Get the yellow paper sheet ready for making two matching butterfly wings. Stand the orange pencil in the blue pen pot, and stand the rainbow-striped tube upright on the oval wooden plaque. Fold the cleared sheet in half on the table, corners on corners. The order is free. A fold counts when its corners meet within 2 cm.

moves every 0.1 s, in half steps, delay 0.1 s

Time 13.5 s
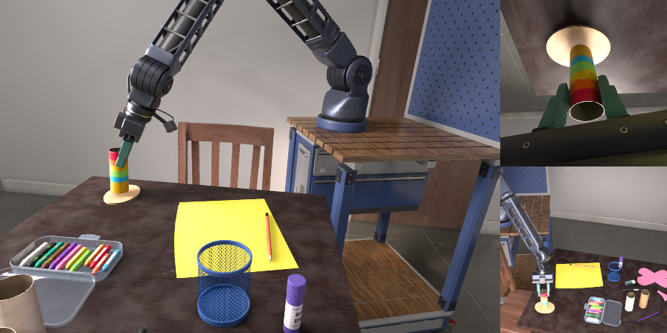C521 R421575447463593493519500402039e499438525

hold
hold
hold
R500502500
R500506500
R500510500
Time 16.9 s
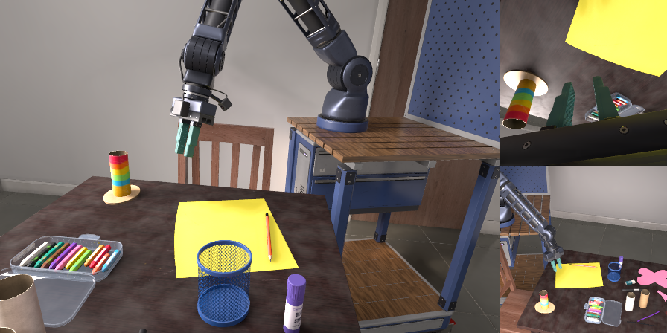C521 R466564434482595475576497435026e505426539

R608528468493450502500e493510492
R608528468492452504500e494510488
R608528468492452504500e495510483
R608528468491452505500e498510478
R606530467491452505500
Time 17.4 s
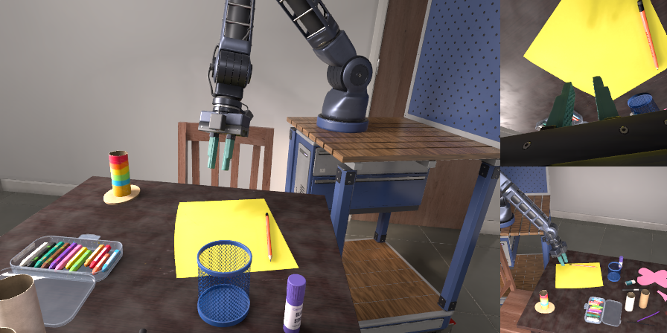C521 R487570428491594466593496464026e504428537

R606536467489454507500
R606550464491458505500
R602566459491466505500
R584578460495476503500e555512380
R560584461e566514371
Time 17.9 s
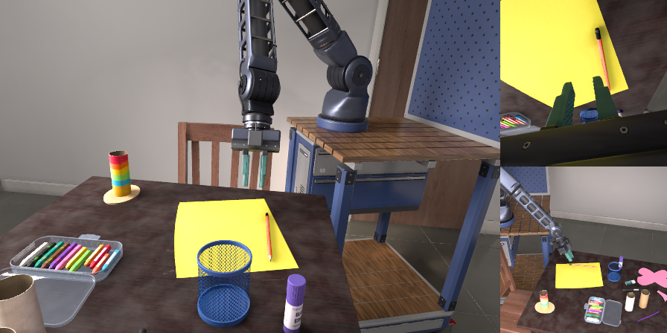C521 R510580420499591458600499496026e510430521

R531574471e568514383
R515558478e576506397
R504534488e562498429
hold
hold
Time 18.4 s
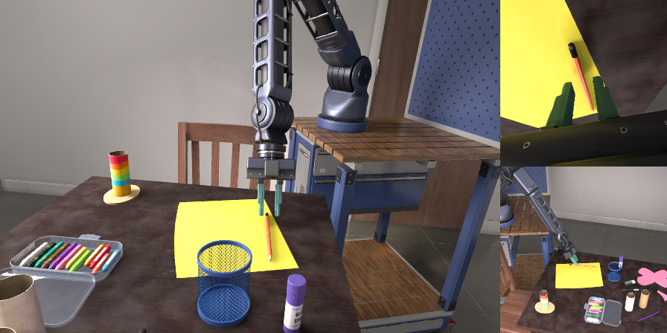C521 R516593415500590457600500500026e522431502

R500500500
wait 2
R500502500
R500506500
R500510500
R500512500
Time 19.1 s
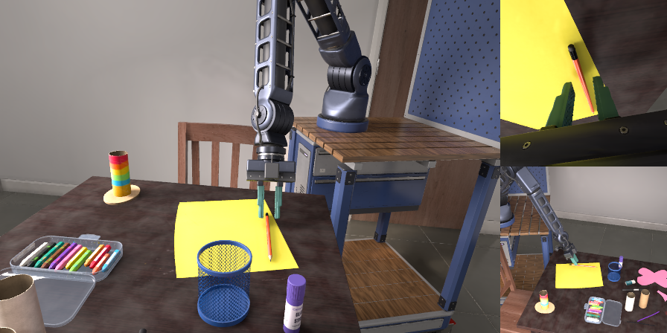C521 R516593415500590457600500500026e522431501

R500512500
R497512500
R498514499
R497514500
R500514500
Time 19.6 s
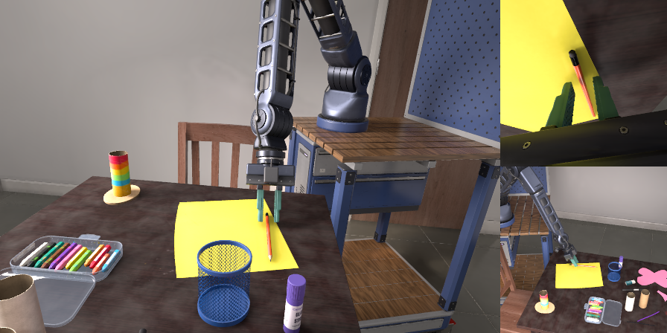C521 R516596415500590457600500500026e527432497

R499514502
R500500500
hold
hold
hold
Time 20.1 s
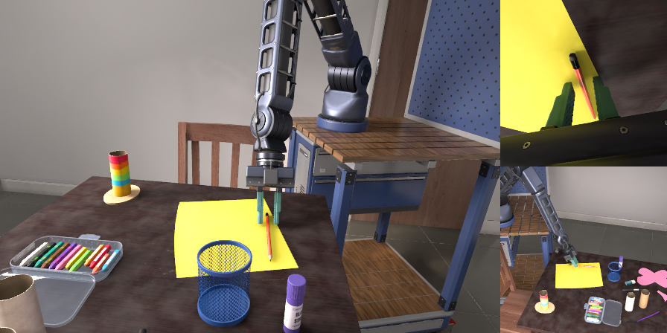C521 R516597415500590457600500500026e528432495

R500500500
hold
R500500500500500500490
R500500500500500500490
R500498500500500500490
R500498500500500500490
R500498500500500500492
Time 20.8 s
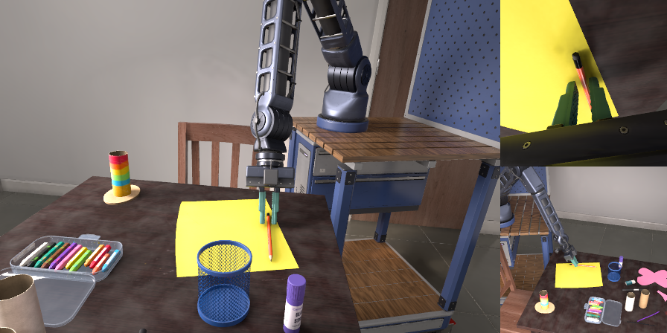C521 R516597415500590457600500500016e528432495

R500500500500500500490
hold
hold
hold
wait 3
R500484500
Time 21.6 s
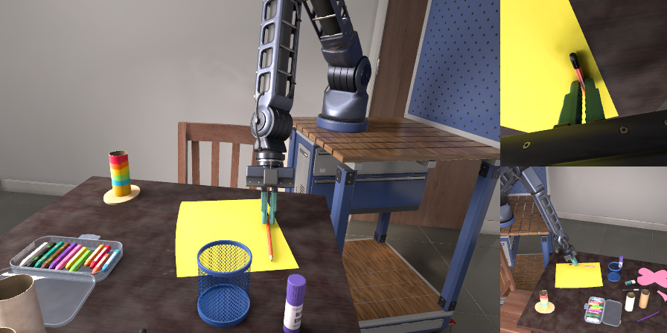C521 R516597415500590457600500500006e528432495

R500464500
R500436500502496504500e417488600
R497414500502490510500e420484615
R497402497505482519500e451472599
R493400497510476526500e481466577
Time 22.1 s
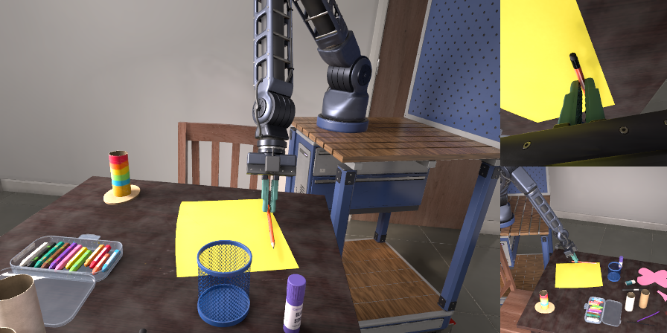C521 R516587414498591458600503503006e518431507

R490406490513472531500e504466552
R487412487516470534500e518466532
R485420480516470534500e521472519
R483422476518468535500e525476510
R480424471519470533500e523480503
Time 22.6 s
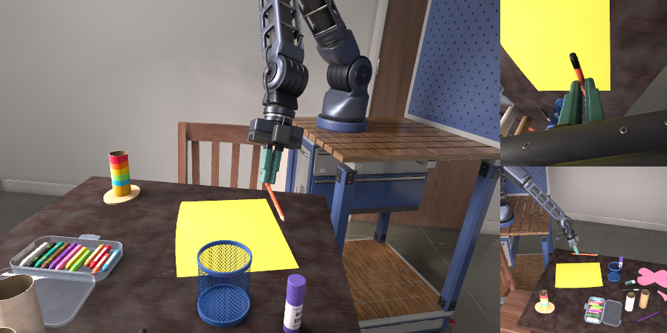C521 R513569412486593465594523523006e518424518

R478426467519468533500e522486495
R476428460521470532500e519492489
R474432459523468532500
R474436453525470530500
R473440450525470530500
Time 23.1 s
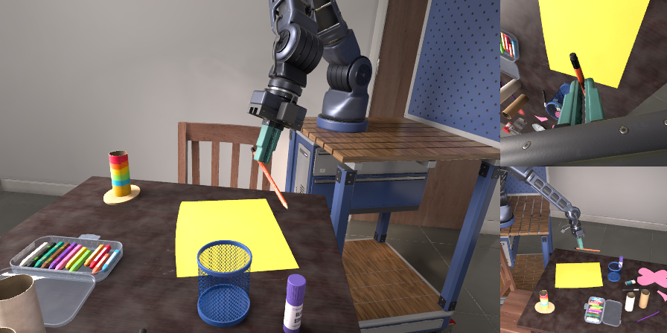C521 R509554405472592474580538547006e521421518

R470442448526470529500
R469444446527470530500
R468446444529470528500
R467448442530470527500
R468452441531470525500
